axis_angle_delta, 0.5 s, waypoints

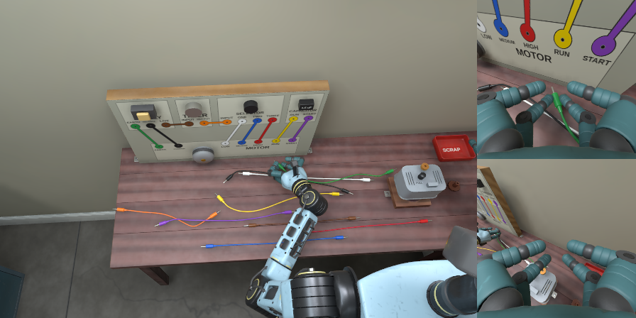R 475 -284 1139, 78 46 -42, 51 -86 0, 25, tips 19 -21 109, 19 21 110, -19 17 131, -19 -17 131. L 548 229 867, 84 33 -43, 37 -93 0, 25, tips 19 20 109, 19 -21 109, -19 -12 133, -19 12 134. Base. Camera -14 397 1996, 46 -2 -89, -4 -100 0

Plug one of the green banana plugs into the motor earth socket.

right position: 0.0 0.1 0.1; rotation: 0.60 0.08 -0.80 0.3; gripper: 2.5; thumb: 0.0 0.0 0.0; index: 0.0 0.0 0.0; middle: 0.0 0.0 0.0; ring: 0.0 0.0 0.0
left position: 0.0 0.0 0.0; rotation: -0.74 -0.27 0.61 0.2; gripper: 2.5; thumb: 0.0 -0.1 -0.1; index: 0.0 -0.1 -0.1; middle: 0.0 1.5 -0.7; ring: 0.0 -1.3 -0.5
base: -1.0 12.3 0.1
